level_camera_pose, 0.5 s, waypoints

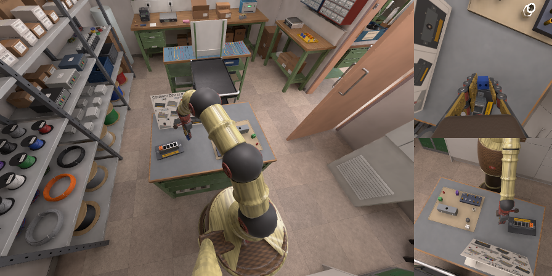R -143 916 603, 1 100 -1, 58 -1 -81, 29. Base. Camera 1028, 0 85 53, 100 0 0
R464729401501600499558499419029 B500500500

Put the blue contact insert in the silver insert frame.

R425726384501600499540499408020
